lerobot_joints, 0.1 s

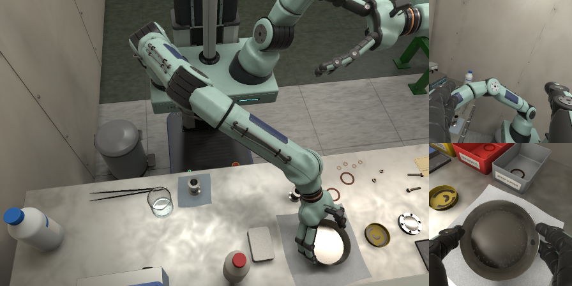R joints -21 70 26 61 -79 45 116, 778 239 944, 52 32 -80, 53 -85 1, 124, tips 0 -76 176, 15 73 178, -15 68 178. L joints 17 0 0 98 14 132 -38, 420 186 1413, -6 -100 -7, -91 2 42, 152, tips 0 92 177, 15 -91 178, -15 -91 178. Torso joints 494. Camera 955 -142 1876, -51 9 -86, 14 99 2
{"right_j1.pos": -21.1, "right_j2.pos": 69.6, "right_j3.pos": 25.8, "right_j4.pos": 61.4, "right_j5.pos": -78.5, "right_j6.pos": 44.6, "right_j7.pos": 115.8, "right_grip.pos": 81, "right_thumb_x.pos": 0.0, "right_thumb_y.pos": -75.6, "right_thumb_z.pos": 176.4, "right_index_x.pos": 15.2, "right_index_y.pos": 73.1, "right_index_z.pos": 178.5, "right_middle_x.pos": -15.2, "right_middle_y.pos": 68.3, "right_middle_z.pos": 178.4, "left_j1.pos": 16.8, "left_j2.pos": -0.5, "left_j3.pos": 0.4, "left_j4.pos": 98.0, "left_j5.pos": 14.0, "left_j6.pos": 132.3, "left_j7.pos": -37.9, "left_grip.pos": 100, "left_thumb_x.pos": 0.0, "left_thumb_y.pos": 92.0, "left_thumb_z.pos": 176.6, "left_index_x.pos": 15.2, "left_index_y.pos": -90.6, "left_index_z.pos": 178.0, "left_middle_x.pos": -15.2, "left_middle_y.pos": -90.6, "left_middle_z.pos": 178.0, "t1.pos": 493.5}

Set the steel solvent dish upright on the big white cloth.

{"right_j1.pos": -20.2, "right_j2.pos": 70.3, "right_j3.pos": 27.5, "right_j4.pos": 61.4, "right_j5.pos": -80.9, "right_j6.pos": 45.3, "right_j7.pos": 116.5, "right_grip.pos": 72, "right_thumb_x.pos": 0.0, "right_thumb_y.pos": -55.0, "right_thumb_z.pos": 178.7, "right_index_x.pos": 15.2, "right_index_y.pos": 54.8, "right_index_z.pos": 180.4, "right_middle_x.pos": -15.2, "right_middle_y.pos": 52.0, "right_middle_z.pos": 179.5, "left_j1.pos": 16.8, "left_j2.pos": -0.4, "left_j3.pos": 0.4, "left_j4.pos": 98.3, "left_j5.pos": 14.0, "left_j6.pos": 132.2, "left_j7.pos": -38.1, "left_grip.pos": 100, "left_thumb_x.pos": 0.0, "left_thumb_y.pos": 92.1, "left_thumb_z.pos": 176.5, "left_index_x.pos": 15.2, "left_index_y.pos": -90.7, "left_index_z.pos": 178.0, "left_middle_x.pos": -15.2, "left_middle_y.pos": -90.7, "left_middle_z.pos": 178.0, "t1.pos": 495.8}
